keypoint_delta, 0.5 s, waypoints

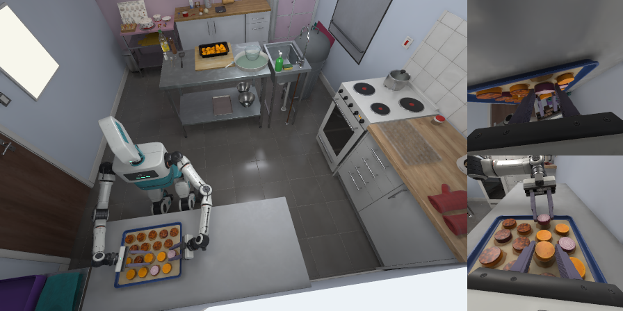R -592 1293 124, 84 53 7, 2 10 -99, 51. L -453 1293 145, -83 52 -21, 18 -11 -98, 51. Base. Camera 2138, -4 83 55, 100 5 0

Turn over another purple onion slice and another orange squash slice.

R499473499536445457474539548 L496467499462457540541548461 B500500500
